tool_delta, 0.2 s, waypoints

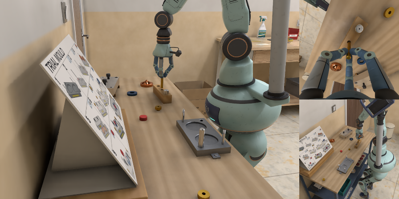R 61 313 1144, -1 100 0, -96 -1 -28, 6, tips 0 -11 146, 8 5 146, -10 6 146. Base. Camera 428, 0 36 93, 100 0 0

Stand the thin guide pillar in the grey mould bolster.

R518498467499499502504t500519488i476486481m523486482 B500500500
